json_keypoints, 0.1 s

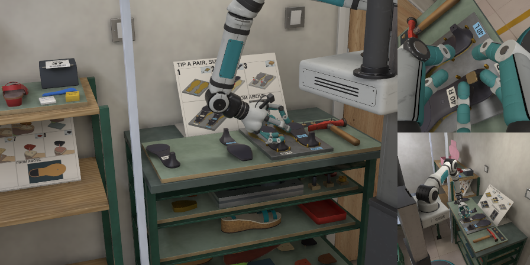R 427 59 99, -22 -84 -50, 10 49 -87, 46, tips 0 -31 147, 29 -9 147, 18 25 147, -18 25 147, -29 -9 147. Base. Camera -843 1060 665, 83 -45 -34, -49 -87 -3
{"arm": {"points": [453.0, 159.8, 158.1, 423.3, 42.8, 127.5, 430.0, 75.1, 69.8], "thumb": [0.0, -31.2, 146.7], "index": [28.9, -9.4, 146.8], "middle": [18.4, 25.4, 146.8], "ring": [-18.4, 25.1, 147.0], "little": [-29.1, -9.3, 146.8]}, "base": [0.0, 0.0, 0.000]}

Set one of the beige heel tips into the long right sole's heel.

{"arm": {"points": [453.0, 158.9, 164.0, 423.3, 41.8, 133.6, 430.0, 74.2, 75.7], "thumb": [0.0, -31.3, 146.7], "index": [29.3, -10.0, 147.1], "middle": [18.4, 25.4, 147.0], "ring": [-18.8, 25.4, 147.2], "little": [-29.5, -9.2, 147.1]}}
